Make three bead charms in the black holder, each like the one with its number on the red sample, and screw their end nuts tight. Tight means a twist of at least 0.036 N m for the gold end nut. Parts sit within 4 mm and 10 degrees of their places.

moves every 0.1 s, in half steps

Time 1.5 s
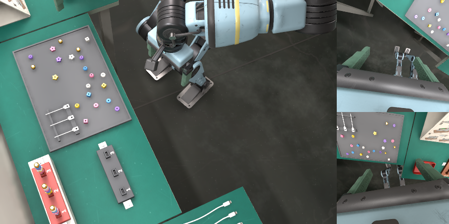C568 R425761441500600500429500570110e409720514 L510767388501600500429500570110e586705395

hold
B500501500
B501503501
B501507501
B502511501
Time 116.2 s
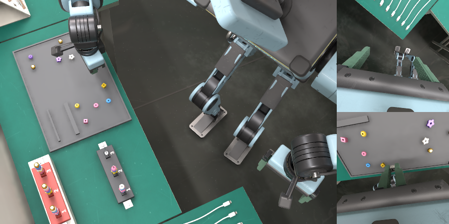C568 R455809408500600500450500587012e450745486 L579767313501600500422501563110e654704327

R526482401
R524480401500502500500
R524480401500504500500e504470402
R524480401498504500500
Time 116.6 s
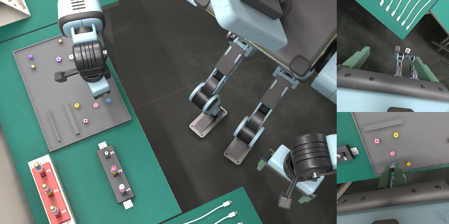C568 R460805386500600501453499588012e449739463 L579767313501600500422501563110e654704327

R524480401
R524482401498502500500
R524484403500504500500
R524486403
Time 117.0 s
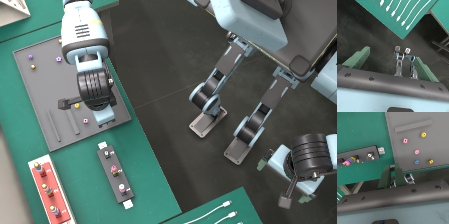C568 R465801364500600501455499589012e453737442 L579767313501600500422501563110e654704327

R525490399498502501500e539498407
R524498401498502501500e548498407
R523502405e551510410
R522504411500502500500e554520416
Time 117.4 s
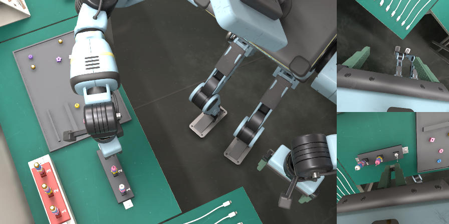C568 R471801342500600501456500590012e464738421 L579767313501600500422500563110e654705327

R518504428e549514434
R510504451e536514455
R504502476498500501500e515510479
Re503500497
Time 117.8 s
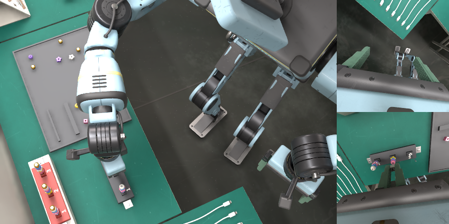C568 R473801334500600501457499590012e472741410 L579767313501600500422500563110e654704327

hold
R500502500
hold
R501506502
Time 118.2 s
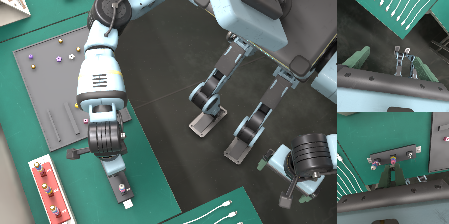C568 R473801333500600500457500590012e472740410 L579767313501600500422500563110e654704327

R505512505
R503514503
R502512500
R500510500
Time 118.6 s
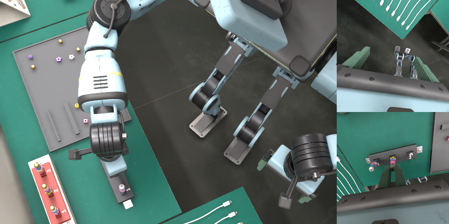C568 R474804334500600500457500590012e471741410 L579767313501600500422500563110e654704327

R500510500
hold
hold
hold
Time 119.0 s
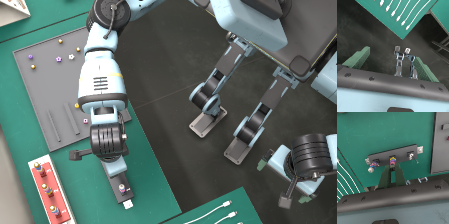C568 R474805334500600500457500590012e471742410 L579767313501600500422500563110e654704327

R500512500
R500522500
R500520500
R500508500500500500507
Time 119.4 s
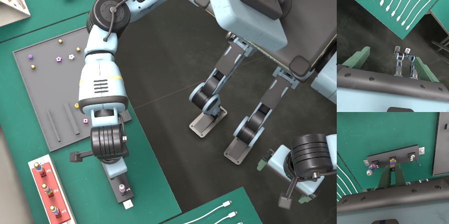C568 R474808334500600500457500590013e471744410 L579767313501600500422500563110e654705327

hold
R500502502
hold
R500498500
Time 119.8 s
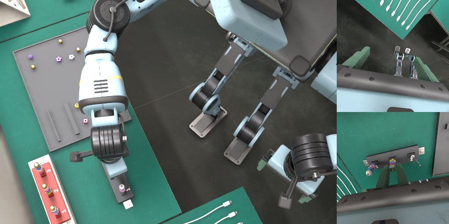C568 R474809334500600500457500590019e471744410 L579767313501600500422500563110e654704327

R500482500
R497464503
R484462525500504500500
R469470550500508500500
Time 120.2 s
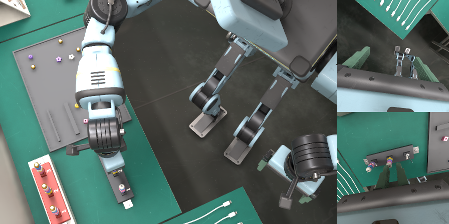C568 R471802338500600500459500591019e469741413 L579767313500600500422500563110e654704327

R459486568500512500500
R452500577500518500500
R451516581500522500500e455494575
R452526577500524498500e461498573
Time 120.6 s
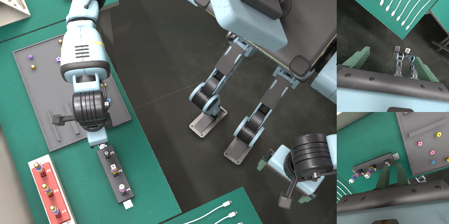C568 R462803353499600500470500595019e459738429 L579767313500600500422500563110e654704327

R455538573500522498500
R458548570500522500500
R462554563502520500500
R466554553502514500500
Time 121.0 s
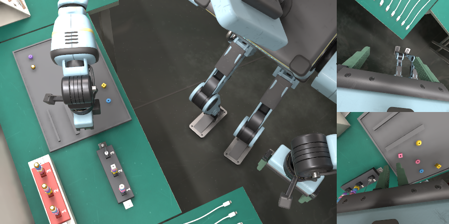C568 R452814369500600500487500599019e452741443 L579767313501600500422500563110e654704327

R476546537500508500500
R486536523500504500500
R494518509
hold
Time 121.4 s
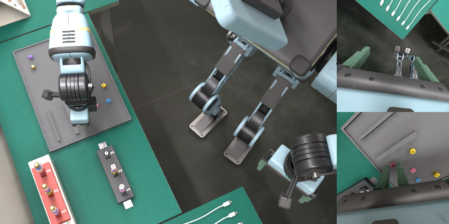C568 R449820374500600500490500600019e450745448 L579767313501600500422500563110e654704327

hold
R502510500
R502520500500502500500
R500522500
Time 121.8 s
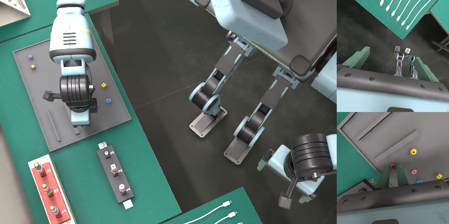C568 R450823374500600500491500600019e450746447 L579767313501600500422500563110e654704327

R500518500
R500512500
R500508500
hold
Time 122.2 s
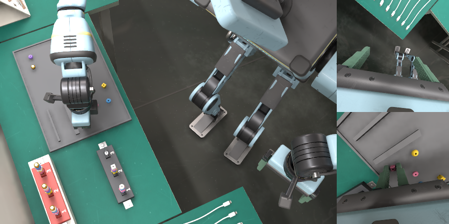C568 R450825374500600500491500600019e450747447 L579767313501600500422500563110e654704327

hold
R500500500500500500497
hold
R500500500500500500497
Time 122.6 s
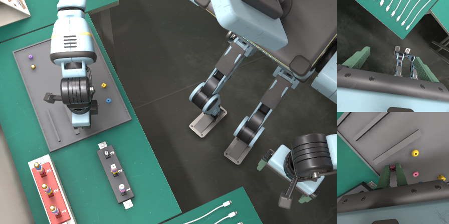C568 R450825374500600500491500600015e450748447 L579767313501600500422500563110e654704327

R500500500500500500497
hold
R500500500500500500497
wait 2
R500496500
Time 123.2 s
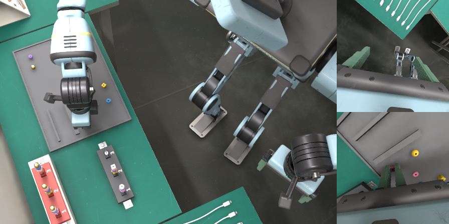C568 R450825374500600500491500600012e450748447 L579767313501600500422500563110e654704327

R500478500
R503456495500498500500e504476499
R514436475500488500500e510464484
R529426456500476500500
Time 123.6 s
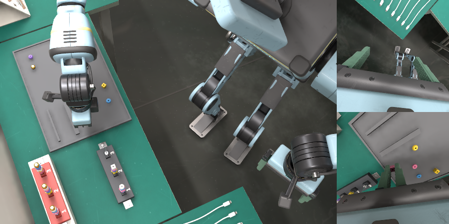C568 R452815370500600500485500599012e451743446 L579767313501600500422500563110e654704327

R537430441500468500500
R541438434500464500500
R544454429500468500500
R547468425500474500500
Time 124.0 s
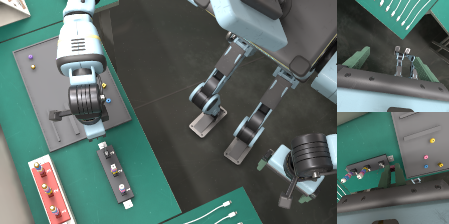C568 R461802355500600500461500592012e456738433 L579767313501600500422501563110e654704327

R540486438500484500500
R529498456
R514502479500500500500
R504500493
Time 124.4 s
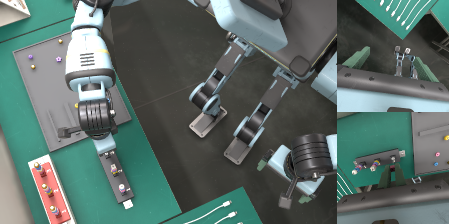C568 R466801347500600500456500590012e462739423 L579767313501600500422500563110e654704327

hold
hold
R503506503
R505512503
R503514503e500498500
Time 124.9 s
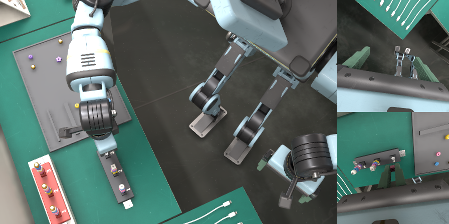C568 R467803347500600500457500590012e461739423 L579767313501600500422500563110e654705327

R502512500
R502510500
R500510500
hold
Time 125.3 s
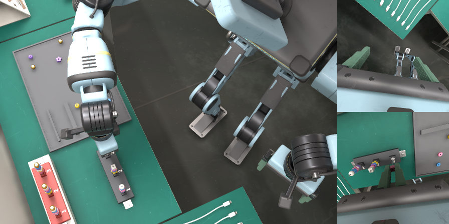C568 R467805347500600500457500590012e461739423 L579767313501600500422500563110e654704327

R500502500
hold
hold
R500512500
R500526500
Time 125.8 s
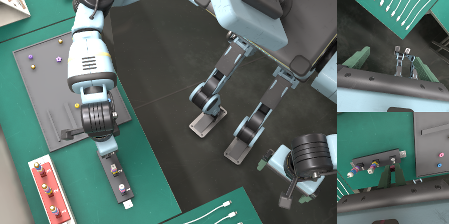C568 R467807348500600500457500590012e461740423 L579767313501600500422500563110e654704327

R500542500
R500550500
R500544500
R500532500
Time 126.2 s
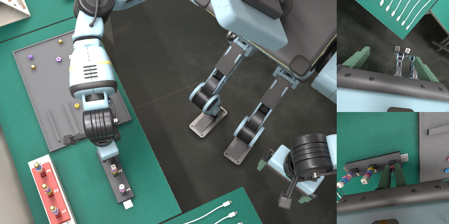C568 R467816347500600500457500590012e461745422 L579767313501600500422500563110e654704327

R500518500
R500508500500500500507
hold
R500502500
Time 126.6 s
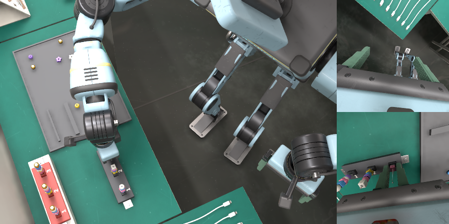C568 R467818347500600500457500590019e461746422 L579767313501600500422500563110e654704327

hold
R500496500
R500478500
R500454500500500500504
R500428502
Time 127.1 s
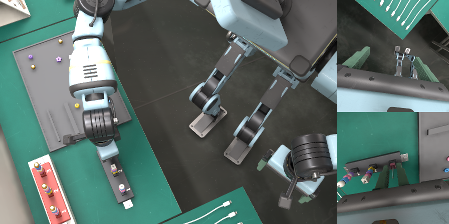C568 R467813347500600500457500590023e461744422 L579767313501600500422500563110e654704327

R495418511e500454518
R474448539
R454490569
R445518583
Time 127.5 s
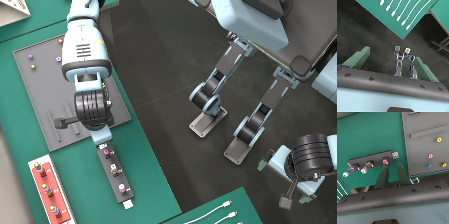C568 R462803356500600500457500590023e457738432 L579767313500600500422500563110e654704327

R444532585
R446540584e471514577
R447542582
R450542576
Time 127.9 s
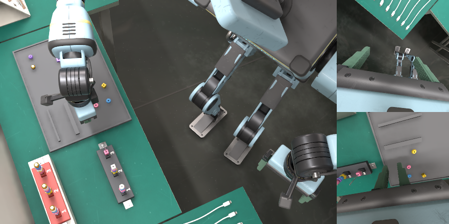C568 R452809372500600500457500590023e450741450 L579767313500600500422500563110e654704327

R454546571
R467540552
R480534532
R490520514
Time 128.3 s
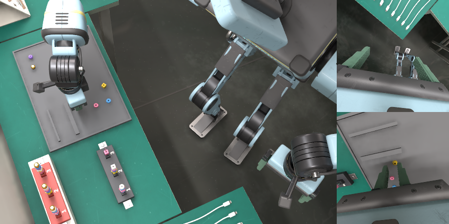C568 R443819386500600500457500590023e448746460 L579767313501600500422500563110e654704327

hold
hold
hold
R500510500
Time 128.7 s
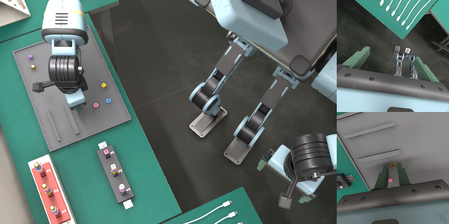C568 R442820387500600500457500590023e448746461 L579767313501600500422500563110e654704327

R500520500
R500522500
R500520500500500500497
R500514500
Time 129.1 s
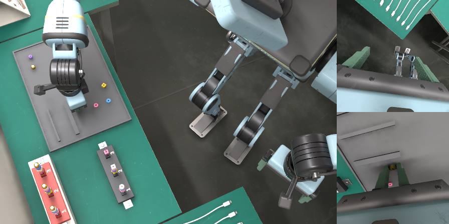C568 R442825387500600500457500590021e448748460 L579767313501600500422500563110e654704327

R500508500
hold
hold
R500500500500500500497
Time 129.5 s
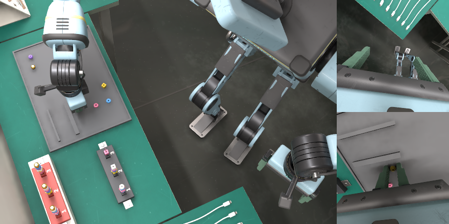C568 R442826387500600500457500590017e448749460 L579767313501600500422500563110e654704327

hold
R500500500500500500497
hold
R500500500500500500497
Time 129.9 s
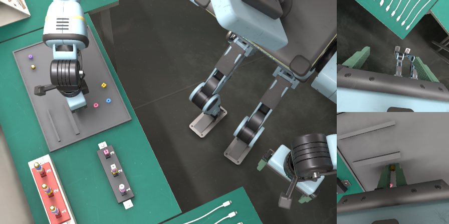C568 R442826387500600500457500590014e448749460 L579767313501600500422500563110e654704327

hold
R500496500
R500478500e500484502
R504456493
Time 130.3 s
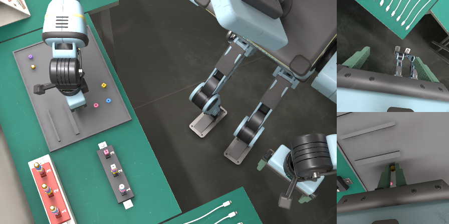C568 R442822386500600500457500590013e448747460 L579767313501600500422500563110e654704327

R518442469
R534440447
R544444429
R551452420e521474425
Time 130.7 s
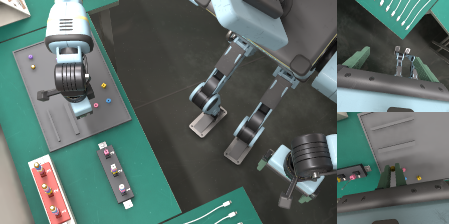C568 R449811376500600500457500590013e450742451 L579767313501600500422500563110e654704327

R552454416e528470420
R552456416
R551468418
R551480420
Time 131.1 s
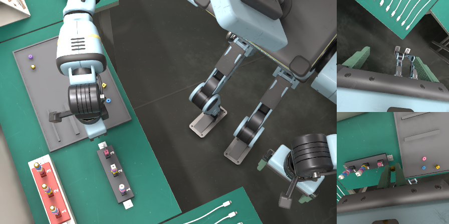C568 R461801355500600501457500590013e457737433 L579767313501600500422500563110e654704327

R541494436
R527500455
R514502479
R504500493
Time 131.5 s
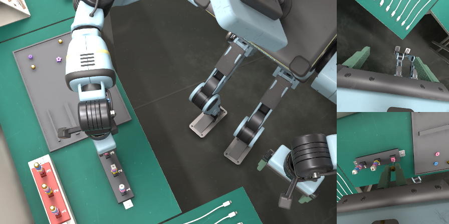C568 R467801347500600501457500590013e462738423 L579767313501600500422500563110e654704327

hold
hold
R503508503
R505516503
R503516503
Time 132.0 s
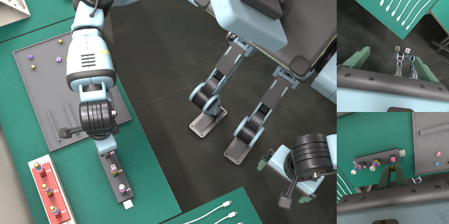C568 R467803347500600500457500590013e462739423 L579767313501600500422500563110e654705327

R502510500
R500508500
R500510500
hold
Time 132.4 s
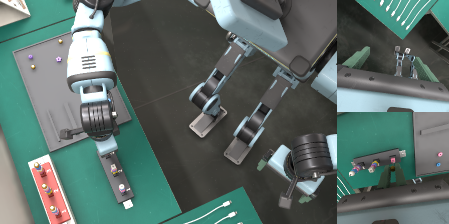C568 R467805347500600500457500590013e461740423 L579767313501600500422500563110e654705327

hold
hold
R500520500
R500540500
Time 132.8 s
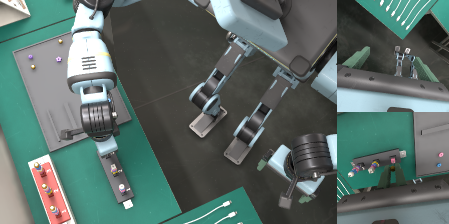C568 R467807347500600500457500590013e461741423 L579767313501600500422500563110e654704327

R500546500
R500538500e499514496
R502524500e500504498
R502510500500500500509
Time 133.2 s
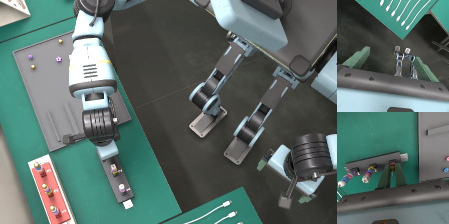C568 R467815347500600500457500590013e461744422 L579767313501600500422500563110e654704327

R500504500
hold
hold
R500496500
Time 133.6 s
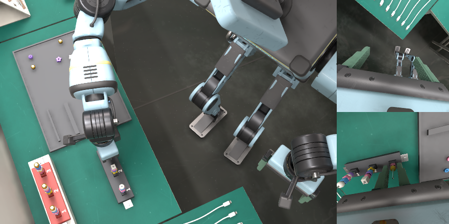C568 R467815347500600500457500590022e461744422 L579767313501600500422500563110e654704327

R500478500
R500456502500500500504
R495436513
R488430530500498500500
